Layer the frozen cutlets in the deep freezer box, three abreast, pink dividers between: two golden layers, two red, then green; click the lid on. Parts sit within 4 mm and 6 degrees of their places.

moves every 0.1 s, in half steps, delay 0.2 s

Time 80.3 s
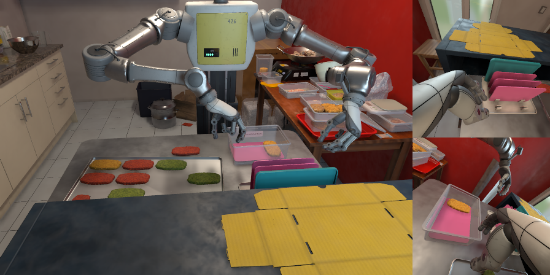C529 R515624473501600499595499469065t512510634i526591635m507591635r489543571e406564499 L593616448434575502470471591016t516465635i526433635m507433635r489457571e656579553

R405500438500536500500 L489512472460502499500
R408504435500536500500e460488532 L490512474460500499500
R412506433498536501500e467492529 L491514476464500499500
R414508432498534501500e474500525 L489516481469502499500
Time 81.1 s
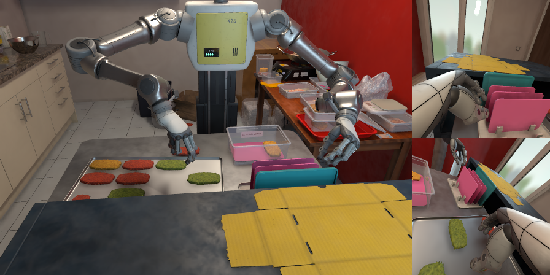C529 R477626446500600499567499426065t512510634i526591635m507591635r489543571e387561514 L589622436435569469473517595016t516465635i526433635m507433635r489457571e647600559

R415510431498536501500
R417510430498536501500
R417510430498534501500
R417510430498534501500
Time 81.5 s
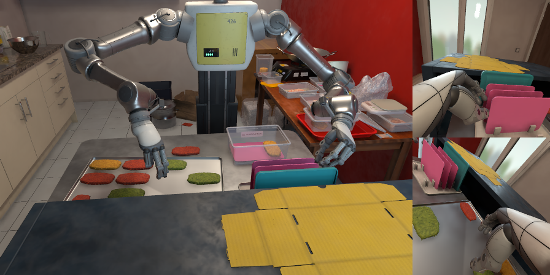C529 R459629431501600498546498411065t512510634i526591635m507591635r489543571e385562517 L587624435435569468472518594016t516465635i526433635m507433635r489457571e643604559

R417510430497536499500 L499498503
R418512432497536499500
R424512436498532501500e527514477
R435514446498528501500e527510477
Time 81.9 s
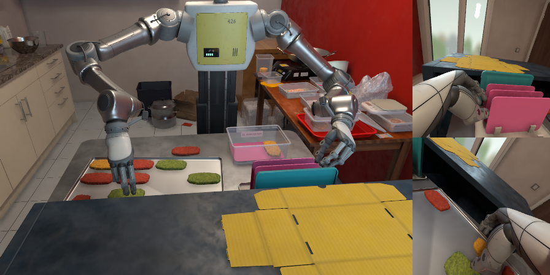C529 R443631418501600498525498403065t512510634i526591635m507591635r489543571e386564516 L587624435435569468472518594016t516465635i526433635m507433635r489457571e643604559

R459522464498520501500
R478528481498510501500
R493524494498504501500
R500514500
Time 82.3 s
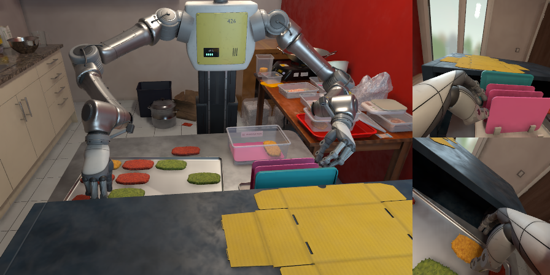C529 R429636406501600498504498400065t512510634i526591635m507591635r489543571e390566513 L587624435435569468472518594016t516465635i526433635m507433635r489457571e643604559

hold
R501500502
hold
hold
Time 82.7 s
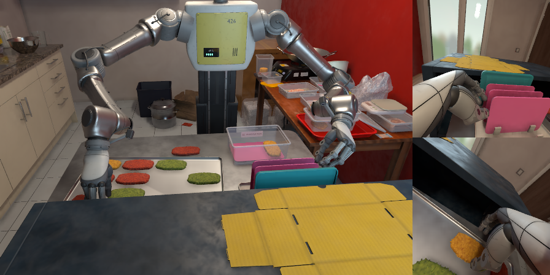C529 R428639405500600497503497400065t512510634i526591635m507591635r489543571e391569512 L587624435435569468472518594016t516465635i526433635m507433635r489457571e643604559

hold
hold
R503496503 L501498502
hold
L502498504
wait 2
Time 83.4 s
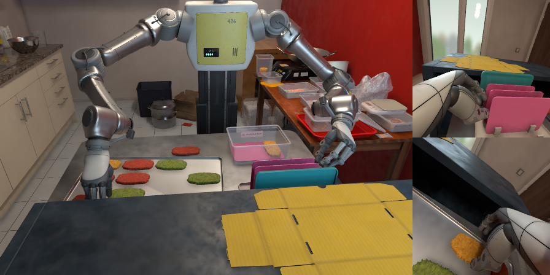C529 R428639405500600497504497400065t512510634i526591635m507591635r489543571e391569512 L587624435435569468472518594016t516465635i526433635m507433635r489457571e643604559

hold
R500508509507500501500
R500516513513500500500
R500522515514500502500
R500524513514502502500
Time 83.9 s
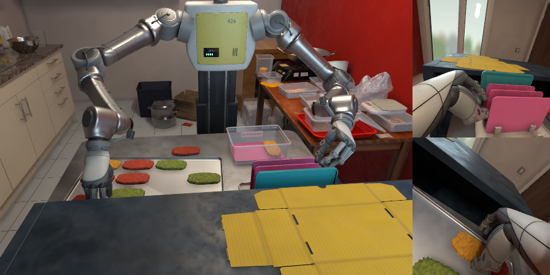C529 R428639406500600499503499400065t512510634i526591635m507591635r489543571e392569512 L587624435435569468472518594016t516465635i526433635m507433635r489457571e644604559

R499524512
R499518507
R498510510
R499506516
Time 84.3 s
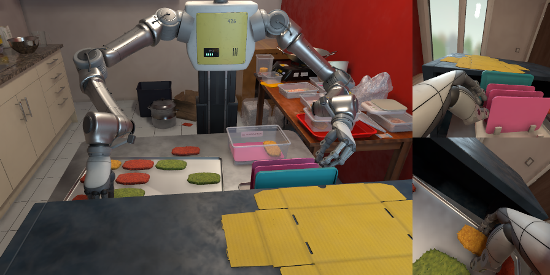C529 R428645408499600508503508400064t512510634i526591635m507591635r489543571e394569510 L588624435435569468472518594016t516465635i526433635m507433635r489457571e644604559

R498504519
R499502516
R499488507499500498500
R500474500495500498500
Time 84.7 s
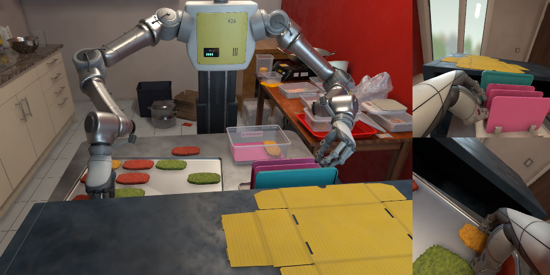C529 R428645410499600507503507400066t512510634i526592635m507594635r489543571e393570511 L588624436435569468472518594016t516465635i526433635m507433635r489457571e644604559

R501468493489500501500
R501474493487500501500
R502484495489500501500 L501498502
R501490497493500499500
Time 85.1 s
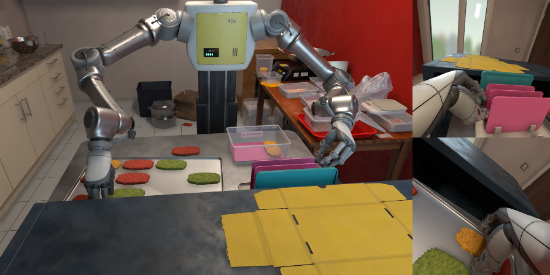C529 R428641409499600502503502400065t512510634i526592635m507592635r489543571e391569513 L587624435435569468472518594016t516465635i526433635m507433635r489457571e644604559

hold
hold
R501498502
hold
R501500502t500502500i500498500m500498500
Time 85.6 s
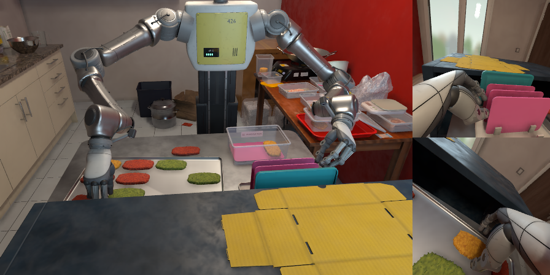C529 R428639408500600498503498400065t512510634i526592635m507592635r489543571e390570514 L587624435435569468472518594016t516465635i526433635m507433635r489457571e644604559

R498516501500498500500t500505500
R498532501499496498500t501509500i500497500m500497500r500500497
R498536501499496498500t500499500i500499500m500499500r500500501
R501530502r500500501e513512494
R502520504t499496500i500501500m500501500e510508493
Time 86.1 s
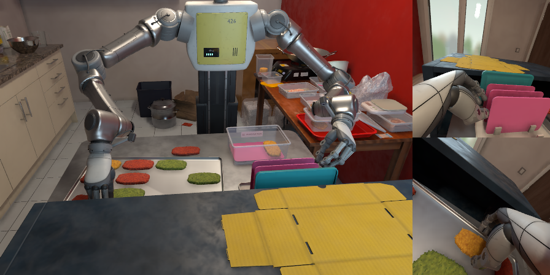C529 R428644408500600498505498400056t513517634i526589635m507589635r489543570e391572514 L588624435435569468472518594016t516465635i526433635m507433635r489457571e644604559

R500510504
R498508505
R500508504
R499508503
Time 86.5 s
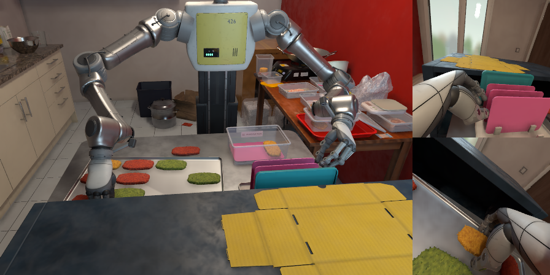C529 R428648408500600497505497400061t512512634i526590635m507590635r489543571e392574514 L588624435435569468472518594016t516465635i526433635m507433635r489457571e644604559

hold
Rm500499500
hold
Rt500502500i500498500m500498500
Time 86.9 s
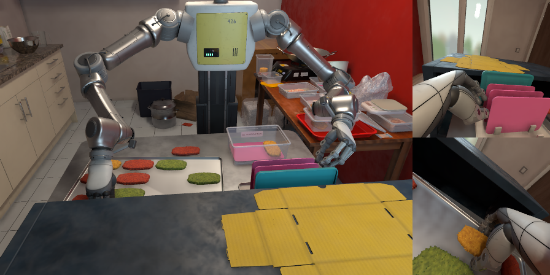C529 R428649408501600498505497400062t512512634i526590635m507590635r489543571e392574514 L588624435435569468472518594016t516465635i526433635m507433635r489457571e644604559

Rt501505500i500495500m500495500
Ri500495500m500495500
Ri500495500m500495500
Rt500502500i500499500m500499500
Rt500507499i499498499m500498499r500500498
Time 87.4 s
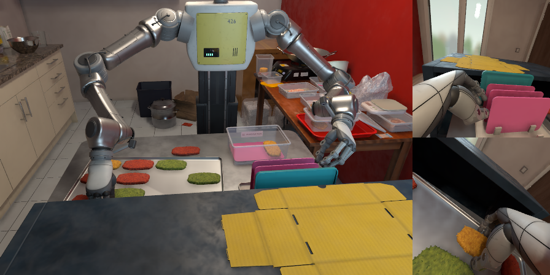C529 R428649408500600498505498400057t512513634i526587636m507587636r489543571e392574513 L588624435435569468472518594016t516465635i526433635m507433635r489457571e644604559

Rt500508499m500497499r500500497
Rt501509499i500497500r500500497
R499500503t501509500r500500497
R501498502t500509500m500496500r500500497
R501494502t500509500i500496500r500500497
R501476502t500508499r500501497
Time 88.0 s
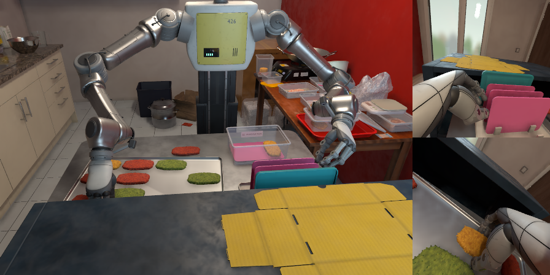C529 R428649408500600498505498400056t512513634i526586635m507586635r489544568e392574513 L588624435435569468472518594016t516465635i526433635m507433635r489457571e644604559

R503456505500498500500
R510442511500496500500
R517438518500492500500t500508500r500501498
R527442525500488500500
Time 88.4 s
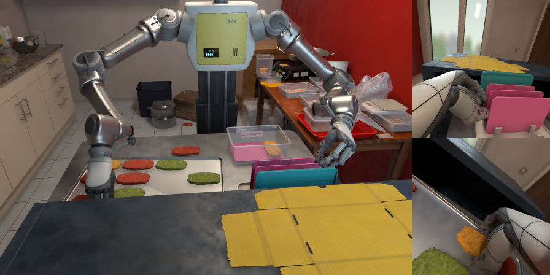C529 R428645408500600498505498400056t513514634i526586636m507586636r489544564e391572514 L587624435435569468472518594016t516465635i526433635m507433635r489457571e644604559

R539452533500482500500
R554468546500476500500
R565476556500470500500e489478505
R577480566500466500500
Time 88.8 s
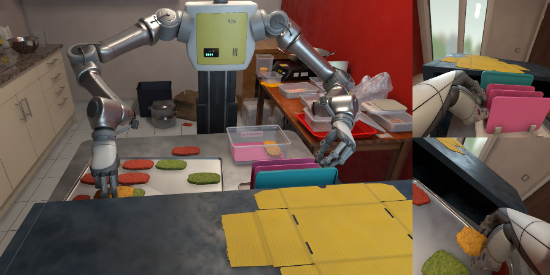C529 R434634413500600498514498401056t512514634i526586636m507586636r489545562e387566516 L587624435435569468472518594016t516465635i526433635m507433635r489457571e644604559

R584482571502464499500
R589486573502462499500
R588484572502460499500
R586484572502460499500
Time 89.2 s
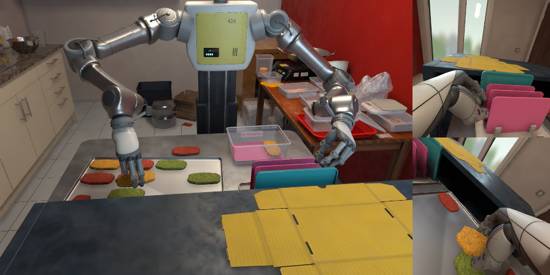C529 R449629425500600497536497407056t512514634i526586636m507586636r489545562e384562518 L587624435435569468472518594016t516465635i526433635m507433635r489457571e644604559

R586484572502460499500
R587486574502462499500
R587484574501462497500e519492478
R589484573501460497500e520488476
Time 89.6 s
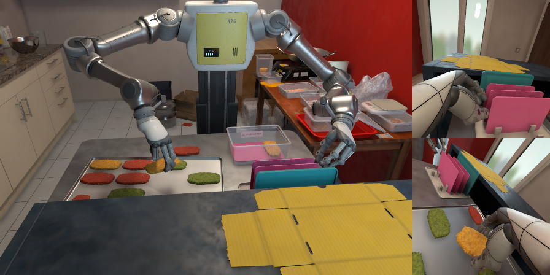C529 R467627440501600498561498421056t512514634i526586636m507586636r489545562e384560517 L587624435435569468472518594016t516465635i526433635m507433635r489457571e643604559

R588486572502460499500e526492470
R588486572500462500500e536494464
R588488572500462500500e540496462
R590490571502460499500
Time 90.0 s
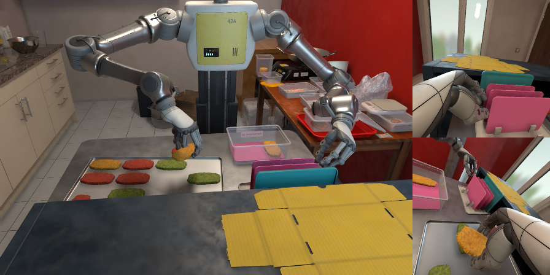C529 R485624455502600498580498440056t512514634i526586636m507586636r489545562e388559513 L587624435435569468472518594016t516465635i526433635m507433635r489457571e643604559

R591492568502460499500
R592496565502462499500
R594498565502462499500
R593500563500462500500
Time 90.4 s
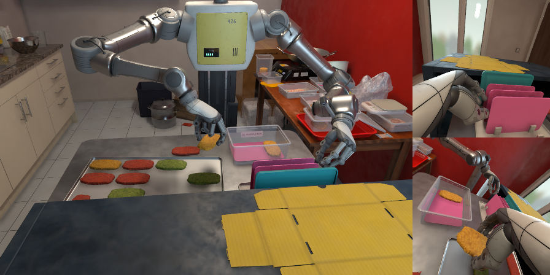C529 R502622467502600499592498462056t512514634i526586636m507586636r489545562e396559505 L588624435435569468472518594016t516465635i526433635m507433635r489457571e644604559

R591502559500462500500
R582502554501466497500
R573500548501472497500
R554502537500478500500
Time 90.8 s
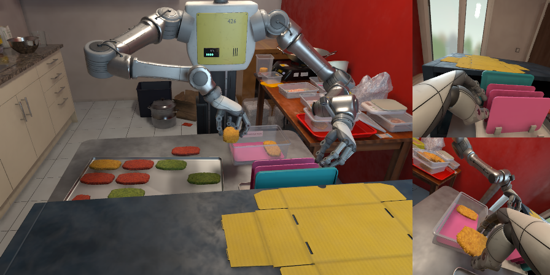C529 R521622480501600499599499488056t512514634i526586636m507586636r489545562e411560495 L588624435435569468472518594016t516465635i526433635m507433635r489457571e643604559

R539500526500484500500
R522498519499490498500
R510498511499494498500
R503498505
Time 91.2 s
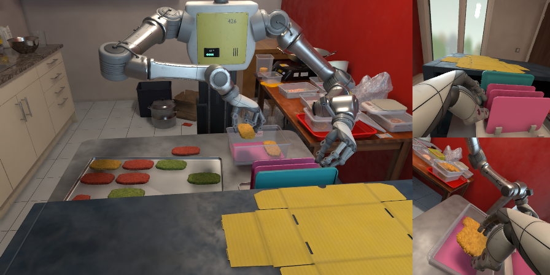C529 R536623489501600500600499508056t512514634i526586636m507586636r489545562e424561490 L588624435435569468472518594016t516465635i526433635m507433635r489457571e644604559

hold
hold
hold
hold
hold
